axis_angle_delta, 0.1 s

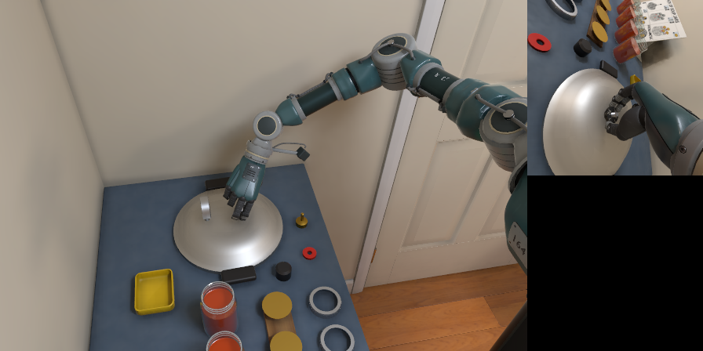R 500 -425 70, 28 -11 -95, 39 92 0, 27, tips 15 25 124, 24 68 125, 6 66 125, -10 40 63, -21 40 57. Base. Camera 584 342 944, -13 -70 -70, -98 18 0

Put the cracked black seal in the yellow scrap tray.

position: 0.0 0.0 1.2; gripper: 1.2; thumb: 0.1 1.4 -0.3; index: -0.1 -0.8 -0.2; middle: 0.0 -0.5 -0.2; ring: 0.0 0.0 -0.2; little: 0.1 0.0 -0.1
base: 0.0 0.0 0.0
